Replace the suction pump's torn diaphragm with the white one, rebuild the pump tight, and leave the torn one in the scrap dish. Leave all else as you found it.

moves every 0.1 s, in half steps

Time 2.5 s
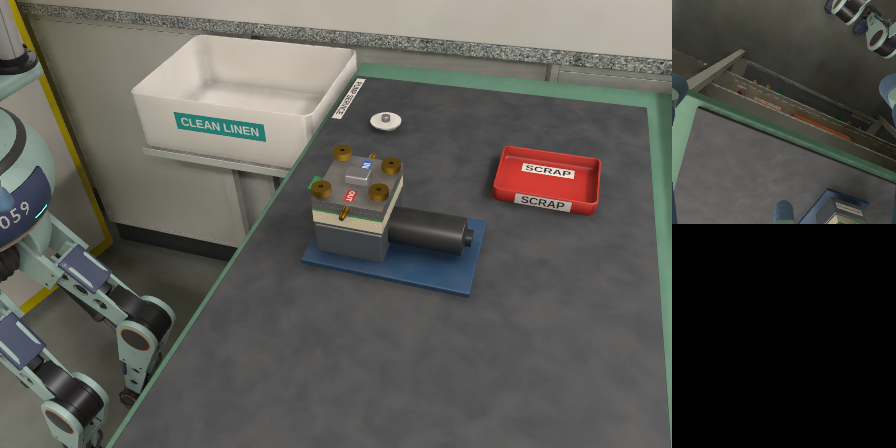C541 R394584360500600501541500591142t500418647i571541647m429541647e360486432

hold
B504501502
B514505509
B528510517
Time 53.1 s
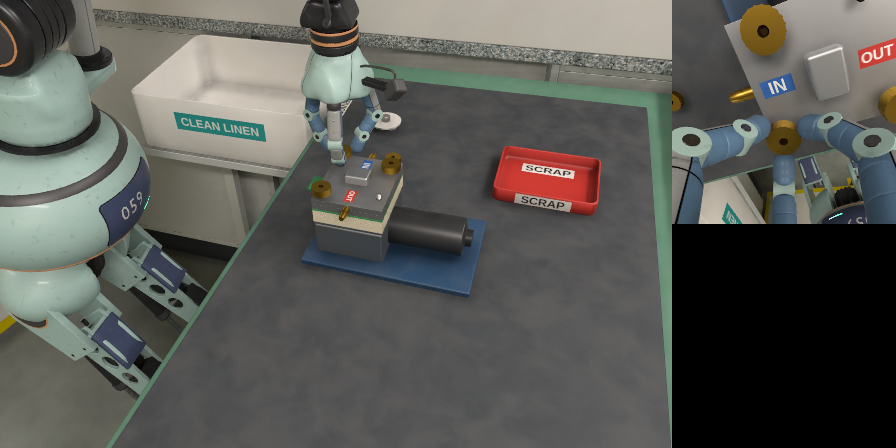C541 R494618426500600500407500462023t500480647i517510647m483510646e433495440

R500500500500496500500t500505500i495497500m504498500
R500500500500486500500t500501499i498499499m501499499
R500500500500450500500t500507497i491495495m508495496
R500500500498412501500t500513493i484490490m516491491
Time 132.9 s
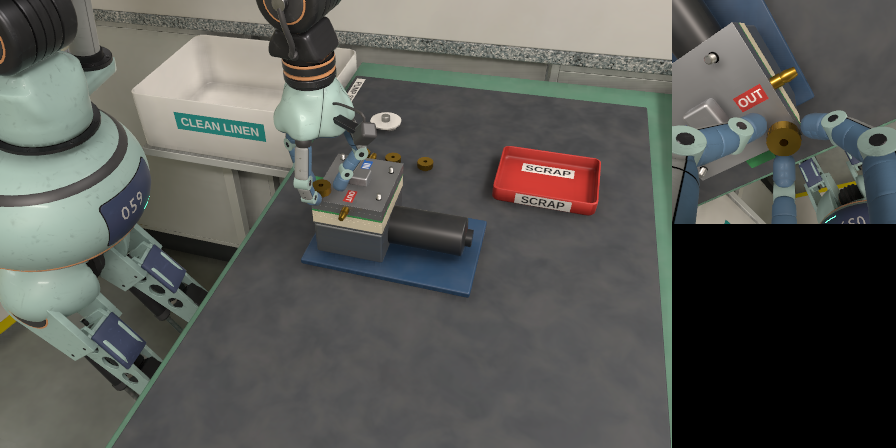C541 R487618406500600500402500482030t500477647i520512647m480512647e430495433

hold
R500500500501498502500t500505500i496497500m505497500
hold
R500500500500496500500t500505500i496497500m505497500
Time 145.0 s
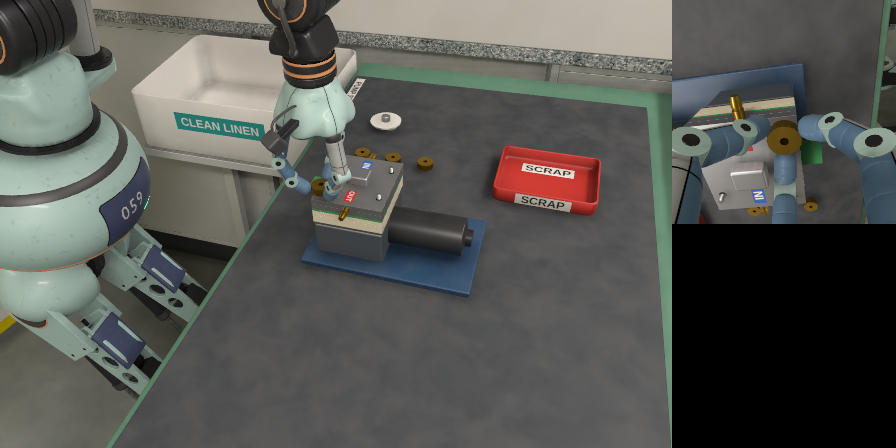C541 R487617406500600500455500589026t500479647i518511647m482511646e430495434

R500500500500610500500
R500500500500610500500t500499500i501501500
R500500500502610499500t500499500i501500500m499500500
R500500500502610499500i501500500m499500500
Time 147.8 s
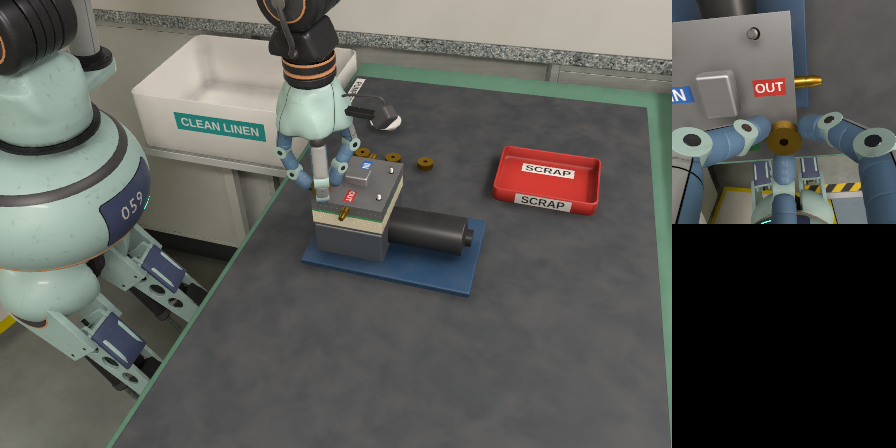C541 R487617406500600500419500442024t500480647i517510647m483510647e430495433

R500500500500488500500t500501500i495497500m504497500
R500500500500450500500t500504498i496498498m504498498
R500500500500410500500t500510496i488493494m512494494
R500500500499394498500t500516492i482488488m519491488
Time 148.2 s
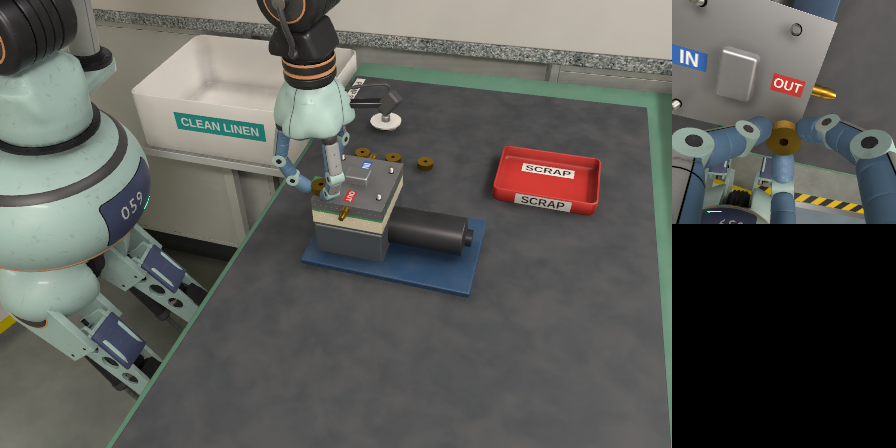C541 R487617406500600500453500412020t500482647i515510647m484508646e430495433

R500500500499390498500t500517492i481487488m520490488
R500500500498388501500t500516492
R500500500498388501500
R500500500500388500500i482487488
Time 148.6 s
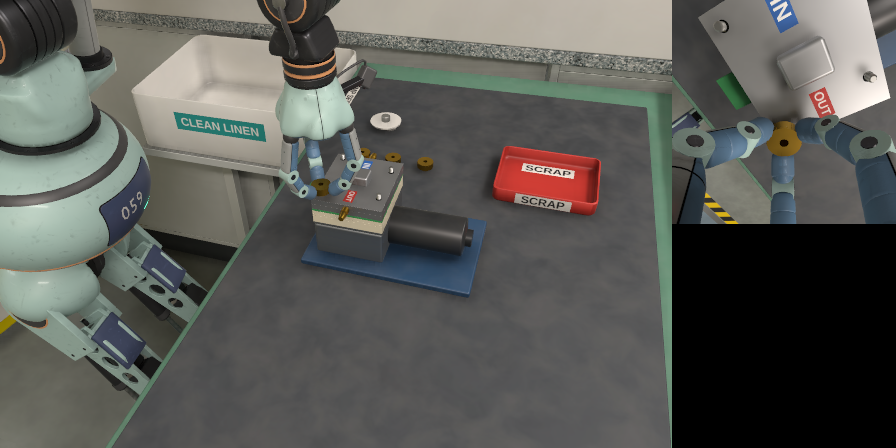C541 R487617406500600500534500406019t500483646i515510646m484508646e430495434

R500498500500390500500m520491489
R500500500500390500500
R500500500498390501500
R500498500498390501500
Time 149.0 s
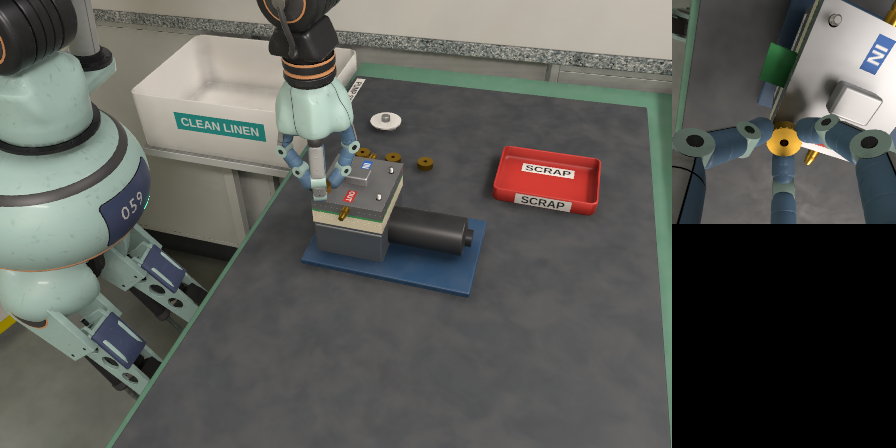C541 R487617406500600500593500462019t500483646i515509646m484508646e430495434

R500500500500390500500
R500500500500390500500
R500498500500390500500
R500500500500390500500
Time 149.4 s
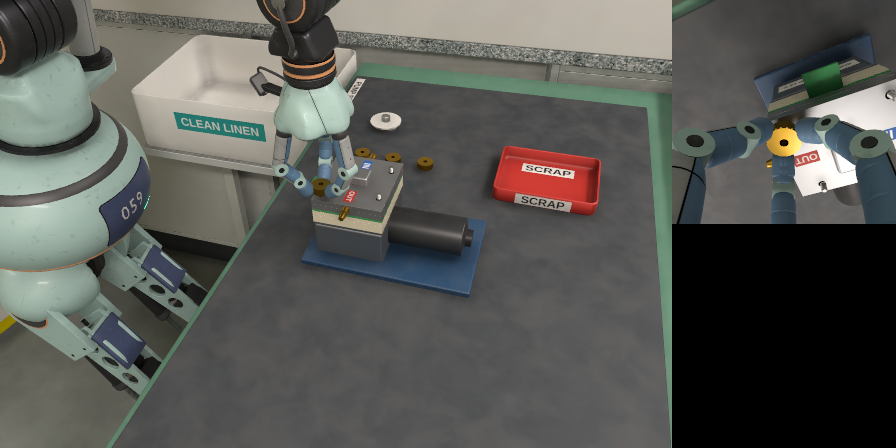C541 R487617406500600500591500543019t500483646i515509646m485508646e430495433

R500500500500390500500
R500500500497388500500i483486488m520491489
R500500500497388500500
R500498500500388500500
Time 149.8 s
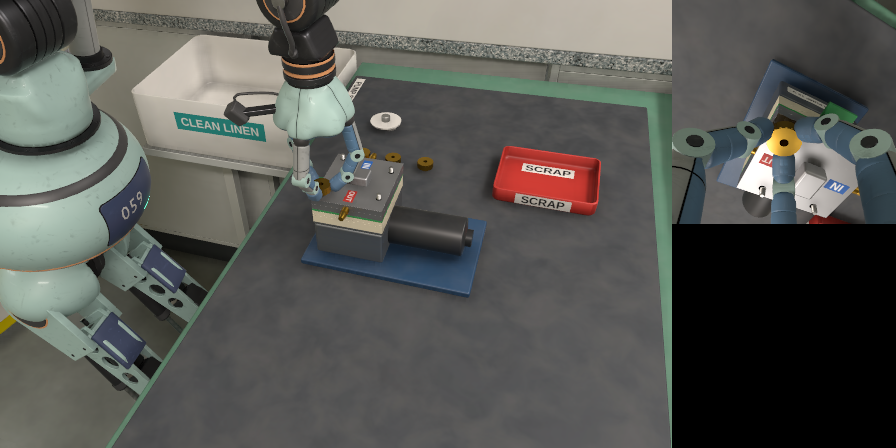C541 R487617406500600500528500596019t500483646i515509646m485509646e430495434

R500498500500390500500
R500498500500390500500
R500498500498390501500
R500498500498390501500
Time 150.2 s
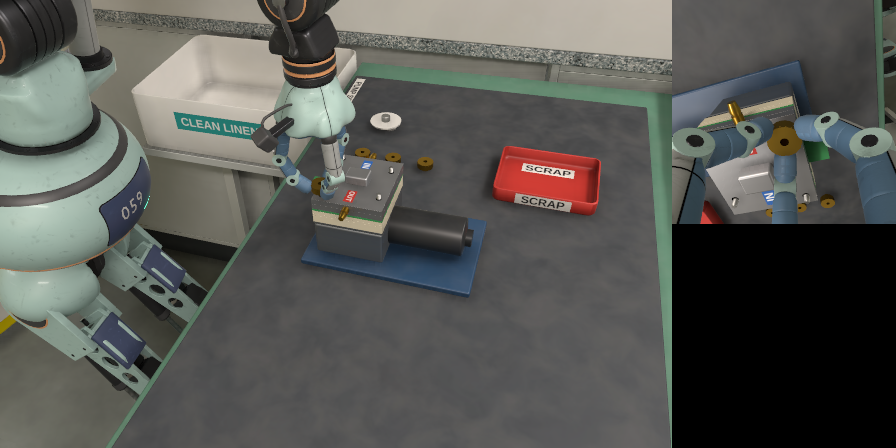C541 R487617406500600500458500591019t500483646i516508646m486509646e430495434

R500498500500396500500i481488488m517490489
R500498500500436500500
hold
Rt500513493i483490490m514491492
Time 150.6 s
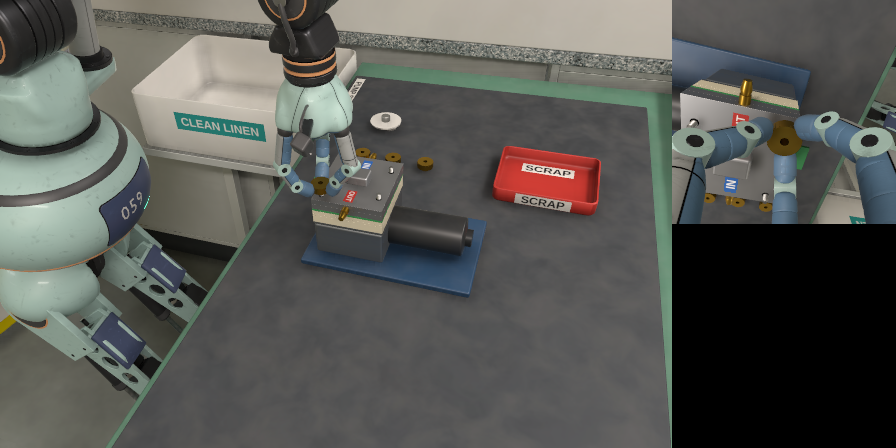C541 R487617406500600500419500559019t500483646i516508646m486509645e430495434

Rt500511495i486492492m511493494
R500496500500502500500
R503480503500514500500
R513464510502530499500
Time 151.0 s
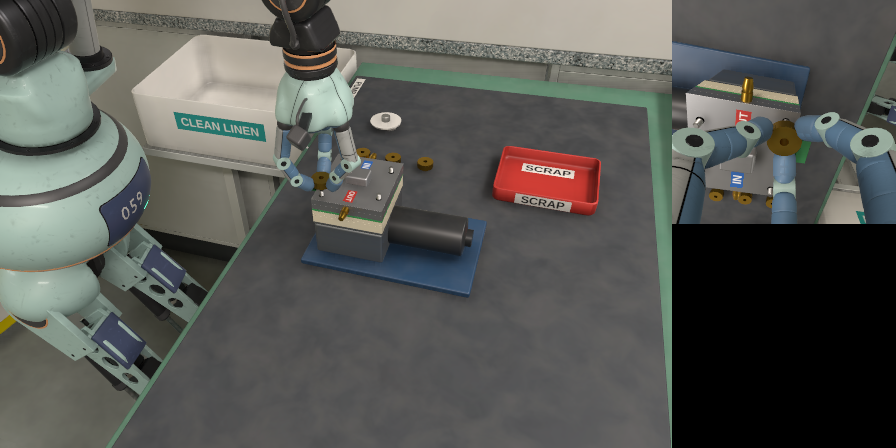C541 R487615406500600500422500563019t500482646i516508646m485509645e429494434

R539468530502552499500
R567482551500574500500
R583494563500584500500t500513494i484490491m513492493
R586500566500586500500t500514493i482489490m515491492
